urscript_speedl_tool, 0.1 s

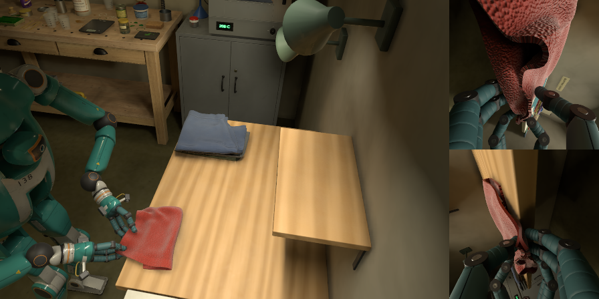R -313 976 594, 86 39 33, -44 90 8, 2, tips 0 -10 144, 12 9 145, -12 11 145. L -294 973 661, 68 39 -62, 43 -90 -10, 31, tips 0 24 145, 12 -24 146, -12 -25 146. Base. Camera 1783, 2 66 75, 100 -3 0

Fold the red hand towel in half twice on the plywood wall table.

speedl(in_tool([0.000, 0.000, 0.000, 0.00, 0.00, 0.00]), a=5) # right
rq_move(255) # right
set_thumb([0.000, 0.000, 0.000]) # right
set_index([0.000, 0.000, 0.000]) # right
set_middle([0.000, 0.000, 0.000]) # right
speedl(in_tool([0.000, 0.000, 0.000, 0.00, 0.00, 0.00]), a=5) # left
rq_move(226) # left
set_thumb([0.000, -0.085, -0.030]) # left
set_index([0.000, 0.066, -0.019]) # left
set_middle([0.000, 0.066, -0.019]) # left
set_base([0.000, 0.000, 0.00])
